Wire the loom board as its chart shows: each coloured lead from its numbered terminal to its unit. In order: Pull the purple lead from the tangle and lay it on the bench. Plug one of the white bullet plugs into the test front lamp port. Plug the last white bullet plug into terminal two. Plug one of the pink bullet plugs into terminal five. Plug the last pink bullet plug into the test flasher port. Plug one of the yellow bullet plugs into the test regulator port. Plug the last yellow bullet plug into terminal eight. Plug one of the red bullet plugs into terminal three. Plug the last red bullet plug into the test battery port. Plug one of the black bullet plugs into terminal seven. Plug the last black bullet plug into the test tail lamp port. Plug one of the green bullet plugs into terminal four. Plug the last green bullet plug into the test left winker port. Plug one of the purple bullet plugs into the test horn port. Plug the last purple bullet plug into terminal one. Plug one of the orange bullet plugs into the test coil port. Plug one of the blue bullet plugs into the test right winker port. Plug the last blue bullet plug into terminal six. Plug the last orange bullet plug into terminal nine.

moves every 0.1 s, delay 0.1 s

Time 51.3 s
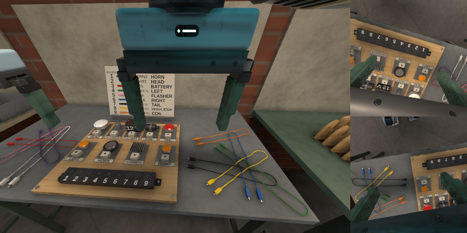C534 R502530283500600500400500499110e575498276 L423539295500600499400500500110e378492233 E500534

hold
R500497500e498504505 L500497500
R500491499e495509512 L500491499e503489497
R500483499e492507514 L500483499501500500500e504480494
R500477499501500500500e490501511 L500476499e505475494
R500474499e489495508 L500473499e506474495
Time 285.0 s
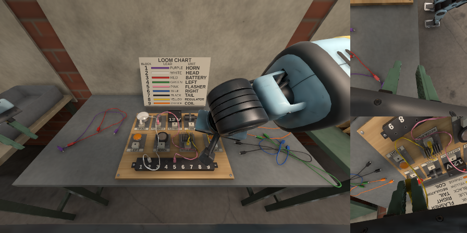C544 R529581306517587547406501533011e598513285 L384581300528596492472500404028e354542229 E500545

R489558492508512497500e447527525
R495560497506509498500
R498552499504506499500
R499544499503503499500
R499532499e486523505
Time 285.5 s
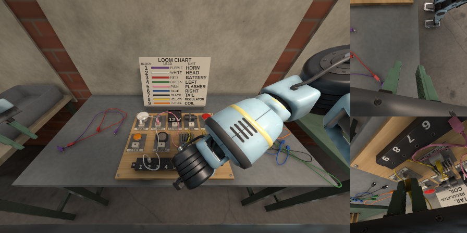C544 R525610303530580552413500550011e573528297 L384581300528596492472500404028e354542229 E500545

R500524499e492515503
R500513500
hold
hold
R500500500500501500500
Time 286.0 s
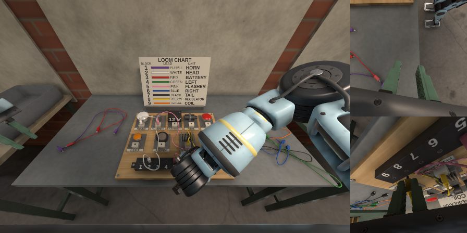C544 R525618303531579553413500550011e569535299 L384581300528596492472500404028e354542229 E500545

hold
R500500500
R500501500
R501505500
R501510500
R501511500
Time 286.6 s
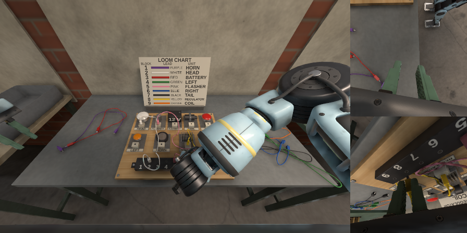C544 R525619303531579553414500551011e569536299 L384581300528596492472500404028e354542229 E500545

R500510500
R500511500
R500512500
R500511500
hold
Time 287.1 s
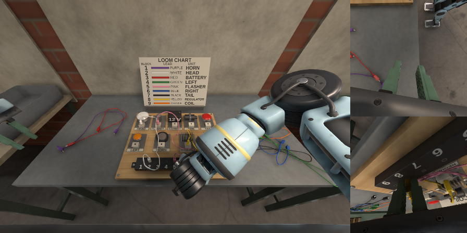C544 R525624303532578554414500551011e567540300 L384581300528596492472500404028e354543229 E500545

R500504500
R500502500
R500501500
hold
hold
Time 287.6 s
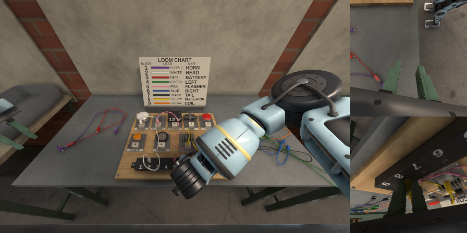C544 R525623303532579553414500551011e568539300 L384581300528596492472500404028e354542229 E500545

R500501500499500500510
hold
hold
hold
R499495498e500494500 L500501501500502500500
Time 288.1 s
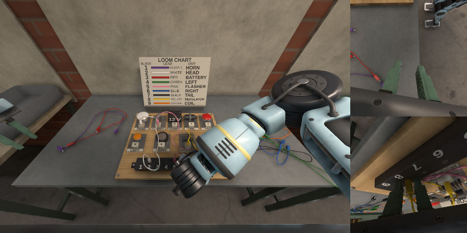C544 R525624303532579553414500551021e568539300 L384581300528596492472500404028e354542229 E500545

R496487494e496490499 L500503502500507499500
R495476490499501501500e499484498 L499505505500514499500
R498465488497502502500e507477496 L499508507500521499500
R509460493494505504507 L499509509499526499500e504492522
R524459501489508507500 L498509509499528499500e506491524
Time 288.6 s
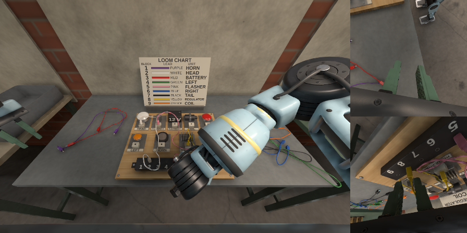C544 R524612299531581550415500553022e569533299 L384584302527595485450500414028e355541234 E500545

R537466510485510511500e539484489 L498510509499528499500e507492524
R544478516482511513500e583490468 L499511509498527499500
R550484520481511517500e589502458 L497509510499527499500
R553486522482512518500 L497509510499528499500
R552489519483512516500 L497511510498528500500
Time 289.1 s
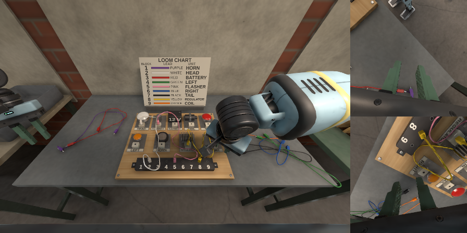C544 R545598306517597518427500568028e606524285 L382589307518594470414500450028e359538246 E500545

R553487514485512516500 L496511512497528500500
R555486507488512514500 L496511512497528500500
R558485500491512512500 L496512513497529500500
R558485492493512509500e530510454 L496513514496529500500
R556485485495512506500e526508453 L495513515494528501500
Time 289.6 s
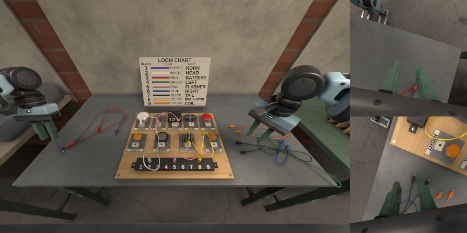C544 R575590310491599495444499583028e632532260 L380595314500591459400500500028e365537259 E500545

R556486480497513504500 L494515517493528502500
R555487478498513504500 L494516519492527503500e523503530
R553488479498512504500 L494519522491526504500e528504533
R548490484497511505500 L493521525489525506500
R538493490497510506500 L492524527488525508500
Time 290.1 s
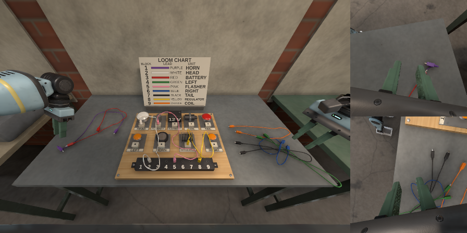C544 R604583300480598493464499593028e644539235 L377603324474584452412500548028e376539275 E500545

R526497496497508506500 L492529526489525509500
R514499499498505504500 L493531523492525508500
L494533519495524507500
R500500500500500500500 L495530514497521505500
L496523509498515504500
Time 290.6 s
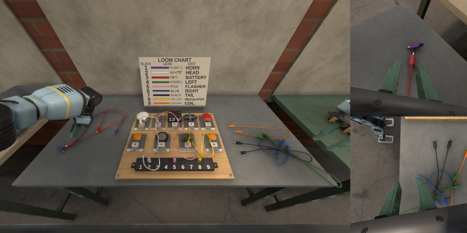C544 R614581298471596492474500597028e645542227 L374619336442570458442501581028e394549289 E500545

R500500500 L498514505500509502500
hold
L500501500500501500500
hold
hold
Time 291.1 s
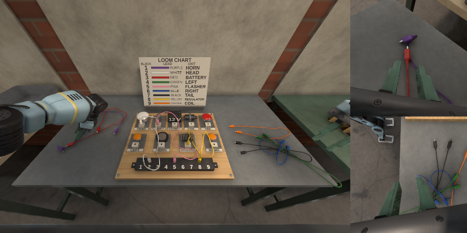C544 R614581298471596492474500597028e645542228 L374624338436568464451500587028e396553289 E500545

L494502496499497503495
L487504491497493505500
L481507487494490508500
L479510485493489509500
L484514488495491507500
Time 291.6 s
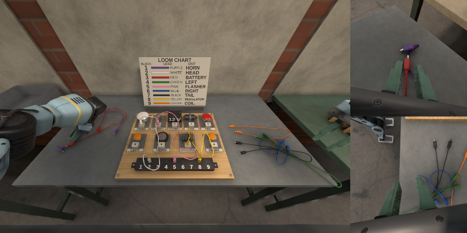C544 R614581298472596492474500597028e645542228 L368626334435560453442501582023e399557290 E500545

L490516493498495504500
L496513496
L499508499
L499504500
hold
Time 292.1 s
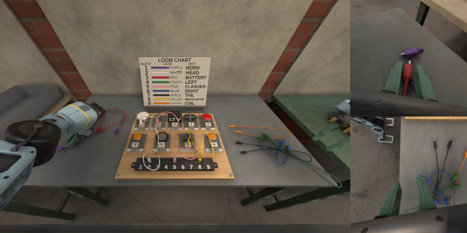C544 R614581298472596492474500597028e645542228 L364632331435555447437500577023e406568291 E500545

hold
L500500500500500500477
hold
hold
hold
hold
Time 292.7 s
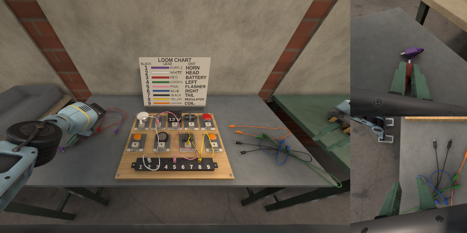C544 R614581298472596492474500597028e645542228 L364633331435555447437500577011e406568291 E500545

hold
L501490501501500499500
L502478501503499497500e479470498
L502464500505498494500
L503454499507498491500
L504446499510498488500
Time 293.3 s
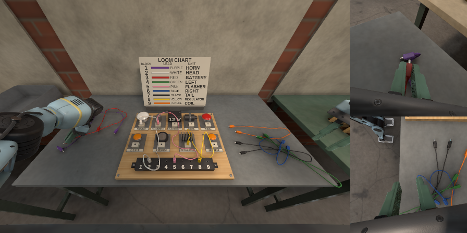C544 R614581298471596492474500597028e645542227 L364624332438560449436499577011e398557290 E500545

L505440500512497485500
L506441501515497482500e466458471
L507443502517497480500
L507448502519497479500
L507454502519498479500
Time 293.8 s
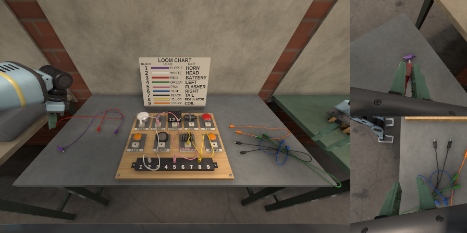C544 R614582298471596492474500597028e645542228 L367594332461585465433500574011e378535275 E500545

L507455503520498479500
L507455503520498479500
L507452503520498479500e483493469
L507449503520497479500e486493472
L508442503521496480500
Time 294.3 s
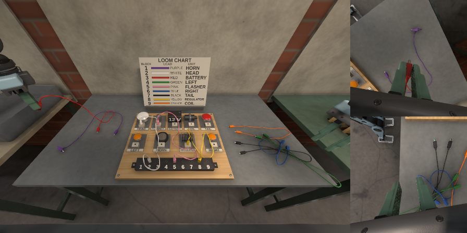C544 R614581298471596492474500597028e645542228 L371569333499600499430500572011e366529258 E500545

L508438502521496481500
L507435502520495482500
L506433502518494483500
L505431501517494485500e500487491
L505431501516494487500
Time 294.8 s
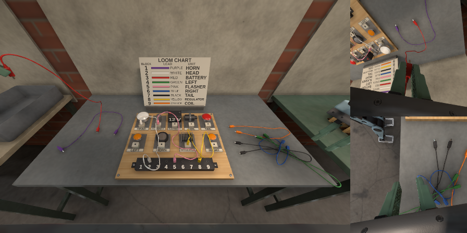C544 R614581298471596492474500597028e645542228 L375536334531588536424500565011e361527248 E500545

L505430501516494488500
L505430500515493489500
L503435500513493491500e507487508
L503440500511493493500
L502455501508495494500
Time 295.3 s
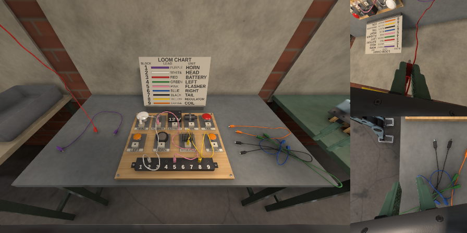C544 R614581298472596492474500597028e645542228 L378498334541567562417500556011e364518247 E500545

L501470501506497496500
L500484500504498498500
L500494500
hold
hold
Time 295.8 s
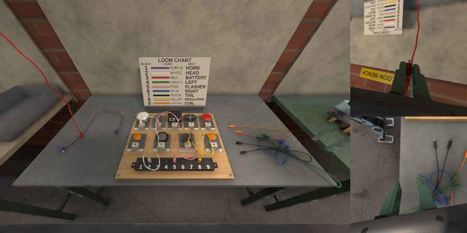C544 R614581298472596492474500597028e645542228 L378484334542558570414500551011e366514249 E500545

hold
hold
hold
hold
hold
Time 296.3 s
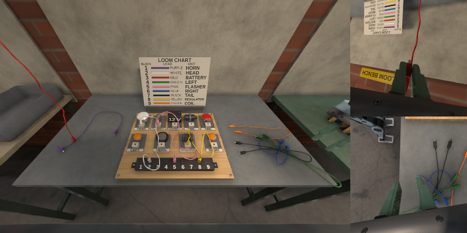C544 R614581298472596492474500597028e645542228 L378484334542558570414500551011e366514249 E500545

hold
hold
hold
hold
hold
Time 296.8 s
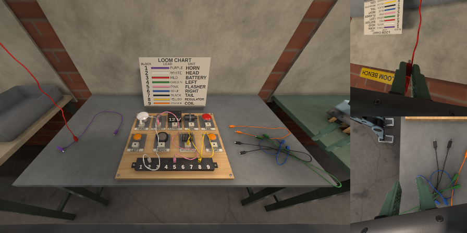C544 R614581298472596492474500597028e645542228 L378484334542558570414500551011e366514249 E500545

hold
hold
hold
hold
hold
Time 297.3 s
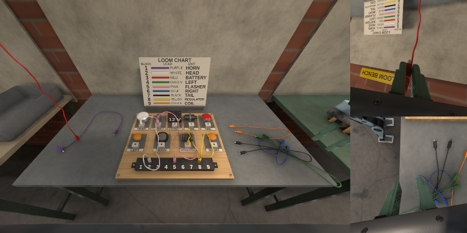C544 R614581298472596492474500597028e645542228 L378484334542558570414500551011e366514249 E500545

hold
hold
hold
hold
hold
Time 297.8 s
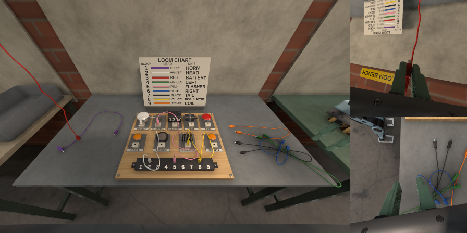C544 R614581298472596492474500597028e645542228 L378484334542558570414500551011e366514249 E500545

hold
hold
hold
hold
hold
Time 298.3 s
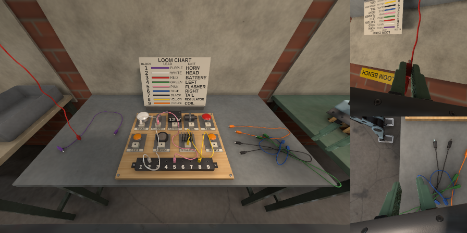C544 R614581298472596492474500597028e645542228 L378484334542558570414500551011e366514249 E500545

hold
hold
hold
L509503500499498501500
L521507500499496501500e496510501
L535511500498493501500e495514501
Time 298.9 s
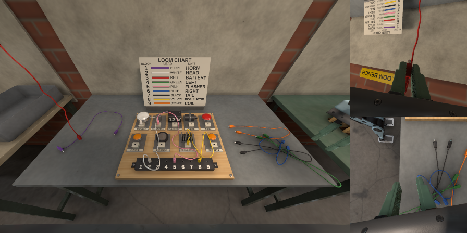C544 R614581298472596492474500597028e645542228 L380485334541558570413500550011e366514249 E500545

L547515501497490501500e496510500
L556517500497489501500e498503499
L559519500497488501500
L560520500496488500500
L559522499496488500500
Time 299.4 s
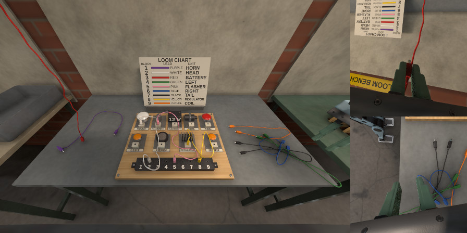C544 R614581298472596492474500597028e645542228 L405493334525562574405499533011e365518250 E500545

L558526498496488500500
L556529496496488500500e517486518
L554533494496488500500e519485519
L551537491496488500500e522486521
L547542490496488500500
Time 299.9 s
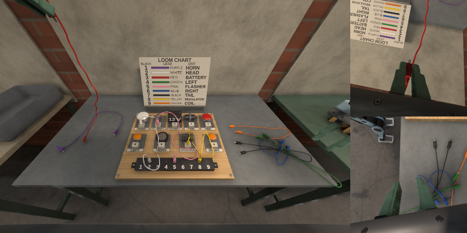C544 R614581298472596492474500597028e645542228 L435508332507567574400500510011e373512259 E500545

L543545489496488499500
L539547487497489499500
L536551485496489499500e527496524
L532554484496490499500e528496522
L528555482497491499500e529498521
